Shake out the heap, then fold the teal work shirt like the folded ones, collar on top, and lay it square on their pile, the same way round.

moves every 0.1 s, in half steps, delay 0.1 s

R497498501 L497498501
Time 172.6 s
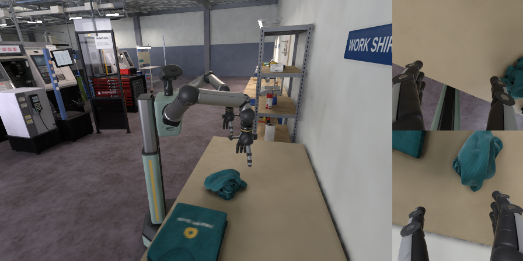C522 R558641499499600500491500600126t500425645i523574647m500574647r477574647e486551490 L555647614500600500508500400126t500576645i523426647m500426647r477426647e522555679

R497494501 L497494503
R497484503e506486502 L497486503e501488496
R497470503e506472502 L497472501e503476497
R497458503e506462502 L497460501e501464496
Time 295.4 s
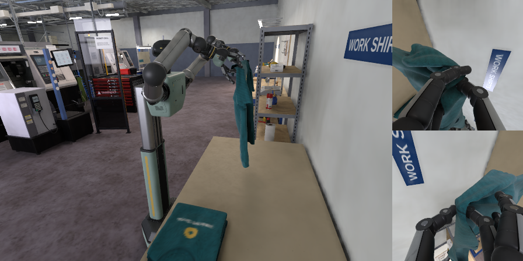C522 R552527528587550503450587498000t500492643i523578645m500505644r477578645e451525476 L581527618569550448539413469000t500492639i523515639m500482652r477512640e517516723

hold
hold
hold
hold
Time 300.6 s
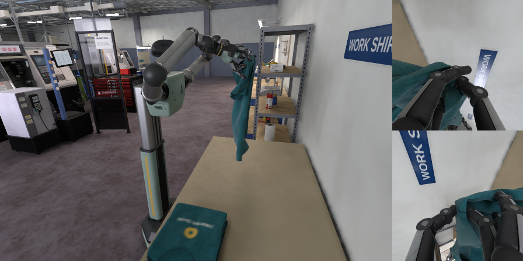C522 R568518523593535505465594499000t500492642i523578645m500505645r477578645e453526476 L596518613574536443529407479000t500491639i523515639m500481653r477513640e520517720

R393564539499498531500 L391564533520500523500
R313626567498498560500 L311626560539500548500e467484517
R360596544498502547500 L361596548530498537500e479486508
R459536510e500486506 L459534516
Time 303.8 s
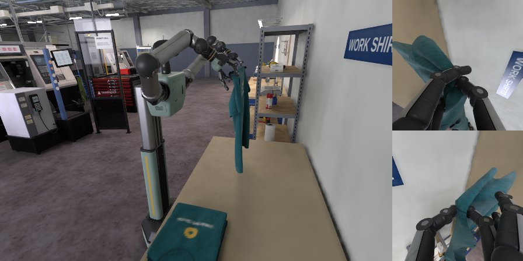C522 R548537530576565504436576497000t500492643i523578645m500505644r477578645e444516479 L577537620561564453551423461000t500491639i523515639m500481653r477513640e518514721

hold
hold
hold
hold
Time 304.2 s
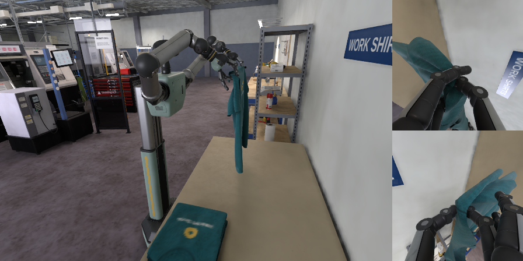C522 R548537530576565504436576497000t500492643i523578645m500505644r477578645e444516479 L577537620561564453551423461000t500491639i523515639m500481653r477513640e518514721

hold
hold
hold
hold
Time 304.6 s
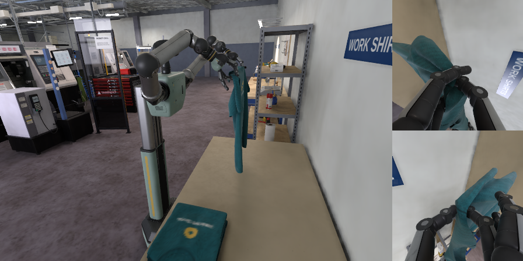C522 R548537530576565504436576497000t500492643i523578645m500505644r477578645e444516479 L577537620561564453551423461000t500491639i523515639m500481653r477513640e518514721

hold
hold
hold
hold
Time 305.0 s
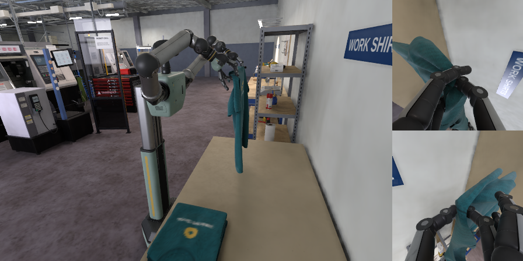C522 R548537530576565504436576497000t500492643i523578645m500505644r477578645e444516479 L577537620561564453551423461000t500490639i523515639m500481653r477513640e518514721

hold
hold
hold
hold
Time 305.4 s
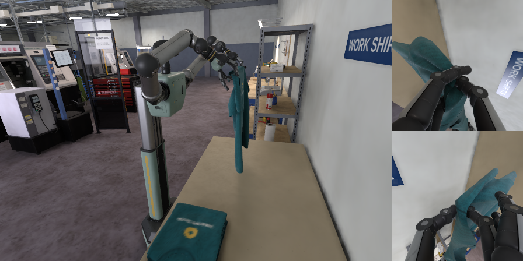C522 R548537530576565504436576497000t500492643i523578645m500505644r477578645e444516479 L577537620561564453551423461000t500491639i523515639m500481653r477513640e518514721

hold
hold
hold
hold
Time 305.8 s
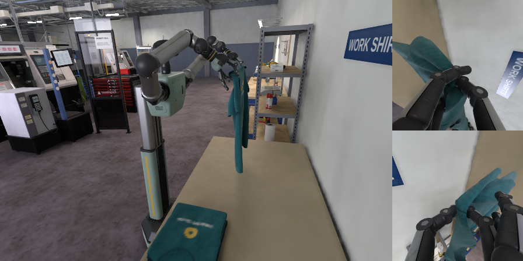C522 R548537530576565504436576497000t500492643i523578645m500505644r477578645e444516479 L577537620561564453551423461000t500491639i523515639m500481653r477513640e518514721

hold
hold
hold
hold
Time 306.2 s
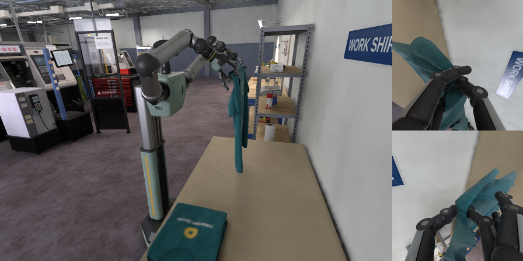C522 R548537530576565504436576497000t500492643i523578645m500505644r477578645e444516479 L577537620561564453551423461000t500490639i523515639m500481653r477513640e518514721

hold
hold
hold
hold
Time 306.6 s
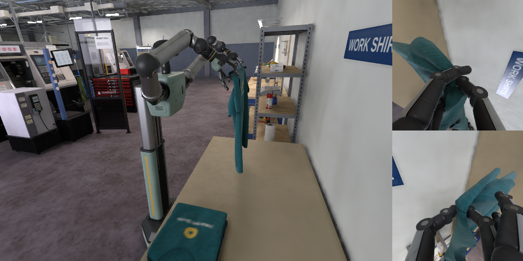C522 R548537530576565504436576497000t500492643i523578645m500505644r477578645e444516479 L577537620561564453551423461000t500491639i523515639m500481653r477513640e518514721

hold
hold
hold
hold
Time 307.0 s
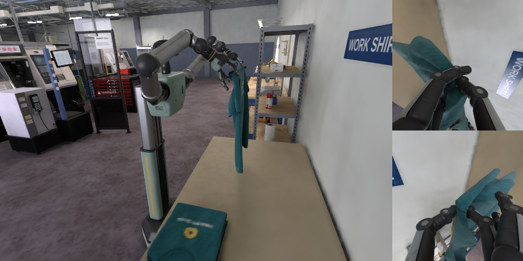C522 R548537530576565504436576497000t500492643i523578645m500505644r477578645e444516479 L577537620561564453551423461000t500491639i523515639m500481653r477513640e518514721

hold
hold
hold
hold
hold
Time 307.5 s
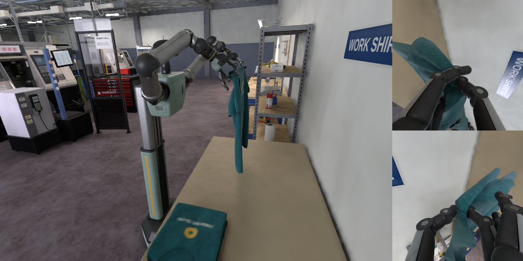C522 R548537530576565504436576497000t500492643i523578645m500505644r477578645e444516479 L577537620561564453551423461000t500491639i523515639m500481653r477513640e518514721

B497500500
B489500500
B476500500
B464500501
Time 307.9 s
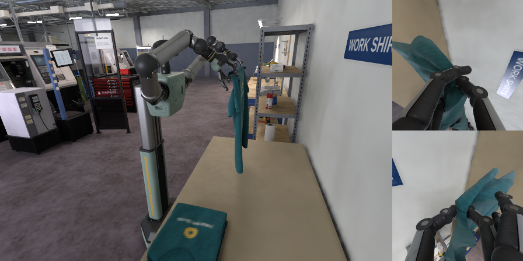C522 R545538531576565504435576497000t500492643i523578645m500505644r477578645e439516481 L574538621560565453552424461000t500491639i523515639m500481653r477513640e513514722

B454500501
B446500501
B441500500
B438500501
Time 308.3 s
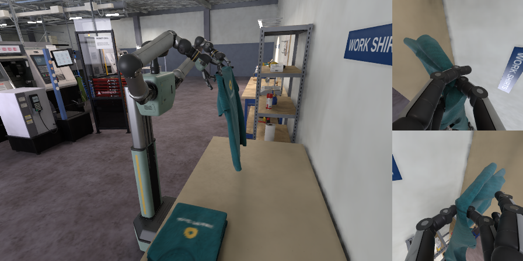C522 R524537538577564504436577497000t500492643i523578645m500505644r477578645e423516486 L552537628561564453551423461000t500490639i523515639m500481653r477513640e497514728

B438500501
B440500501
B444500500
B452499500
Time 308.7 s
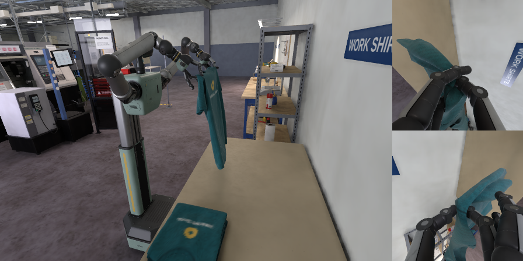C522 R499537546576565504436576497000t500492643i523578645m500505644r477578645e398516494 L527537636561564454551423461000t500491639i523515639m500481653r477513640e471514736

L500500500 B460499501
B471500501
B483500500
R509502499
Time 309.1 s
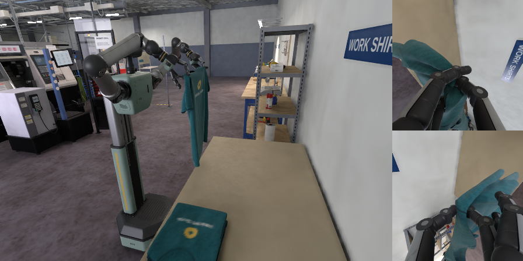C522 R482537551577564504436577497000t500492643i523578645m500505644r477578645e382516500 L511537641561564454551423461000t500491639i523515639m500481653r477513640e454515741

hold
hold
hold
hold
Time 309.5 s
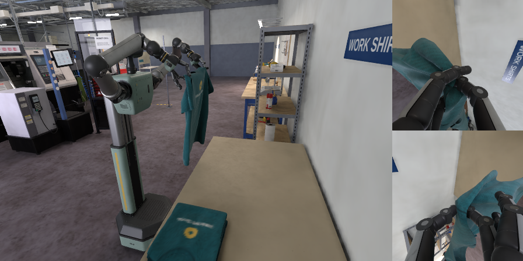C522 R485538551576565504435576497000t500492643i523578645m500505644r477578645e380516500 L513538641561565454552424461000t500490639i523515639m500481653r477513640e453515742

hold
hold
hold
hold
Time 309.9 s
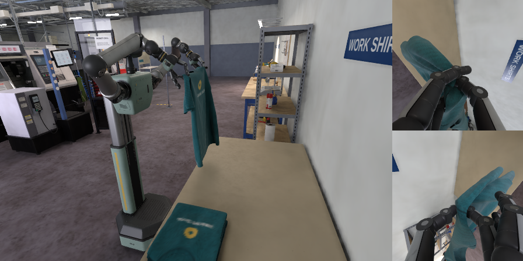C522 R483537551576564504436577497000t500492643i523578645m500505644r477578645e380516500 L511537641561564454551423461000t500491639i523515639m500481653r477513640e452515742

hold
hold
hold
R477498507501502504500e492488506 L477498507503498503500
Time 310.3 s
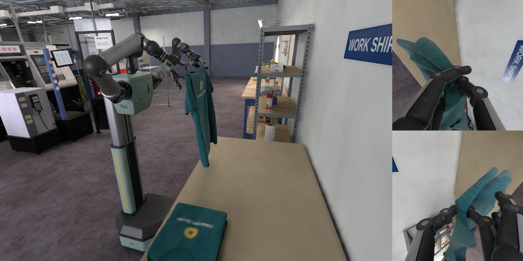C522 R484537551576565504435576497000t500492643i523578645m500505644r477578645e380516500 L512538641561564454551424461000t500491639i523515639m500481653r477513640e452515742

R460504513501506511500e483472515 L461504511506494508500
R444510518501510517500e476460524 L445510514508492513500
R433516521501512523500e479458527 L434516517513490519500e480464483
R430520522500514527500e480456531 L429520517516488524500e473454479
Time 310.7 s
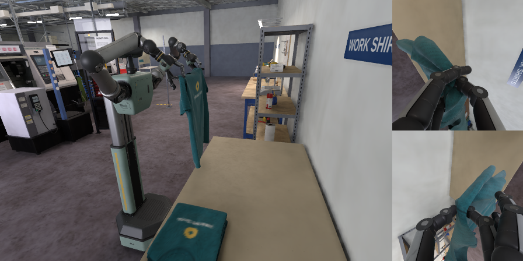C522 R475539553570572501428570501000t500492643i523578645m500505644r477578645e376511503 L503540643558571460559430460000t500490639i523515639m500481653r477513640e451512741

R433526521502514528500e487458534 L434524517515486526500e472454476
R448530517501514530500e498460533 L448530511515486526500e477456472
R464534514503516530500e505460537 L462534509517486526500e488462465
R477538507505518529500e510466535 L475538507514484528500e497470463
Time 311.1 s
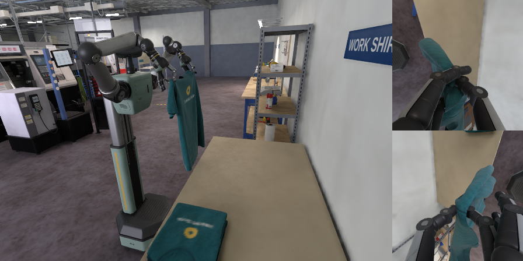C522 R461546557553585494416553510000t500492643i523578645m500505644r477578645e373502510 L490546647547585474575447460000t500491639i523515639m500481653r477513640e445502736

R486542506508518528500e516474530 L484542503510482526500e498474466
R488546505508518528500e527482521 L489546503509482526500e500478468
R488550505509520526500e535490515 L488548505509480526500e503482470
R490554505509520526500e532490517 L489552503509480526500e517490468
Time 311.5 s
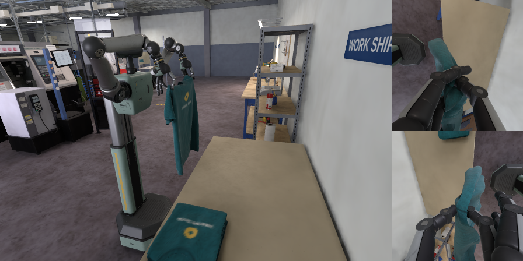C522 R458556558533594493409534525000t500492643i523578645m500505644r477578645e376496516 L487556648531594487589467468000t500490639i523515639m500481653r477513640e444496729

R491558503509518526500t500525484e534492517 L489558503509482526500e531502468
R495560503509518526500e542502507 L493562502509482526500e539510468
R497562501509518526500e550512501 L497562501507482525500e541512469
R500552500508514521500e544514499 L499554502506484521500
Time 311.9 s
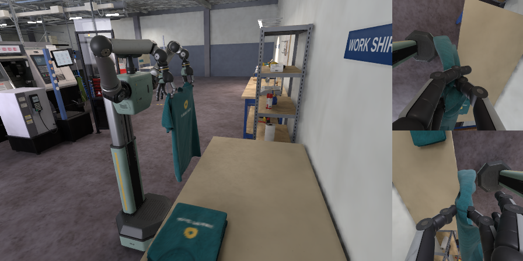C522 R456570559513599495409513540000t500492643i523578645m500505644r477578645e384495519 L485570648513599496597487480000t500490638i523515639m500481653r477513640e450496722

R497540501506510514500e532512498 L497540501504488514500
R495518503502506507500 L496518501502494507500
R493502502 L493502502
hold
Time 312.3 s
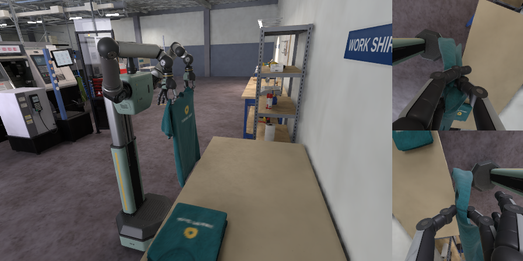C522 R456577559503600498411503546000t500492643i523578645m500505644r477578645e391497519 L485577648503600500599497487000t500491639i523515639m500481653r477513640e455498719

hold
hold
hold
hold
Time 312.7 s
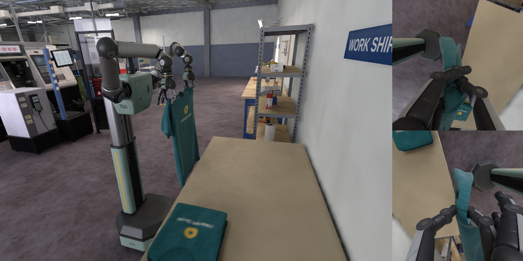C522 R456577559503600498411503546000t500492643i523578645m500505644r477578645e391497519 L485577648504600500599496487000t500490638i523515639m500481653r477513640e455498719

R498500499
L497498501
hold
Lt500485489
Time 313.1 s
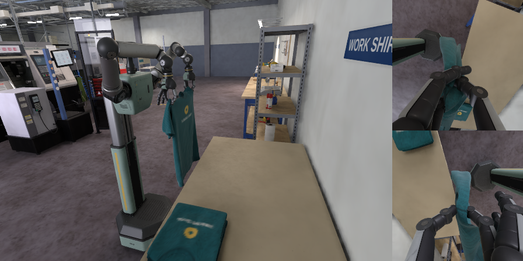C522 R456577559503600498411503546000t500492643i523578645m500505644r477578645e391497519 L485577648504600500599496487000t500491638i523515639m500481653r477513640e455498719

hold
hold
R497502501 L497502501
R497510501e503514499 L496510501e503512497
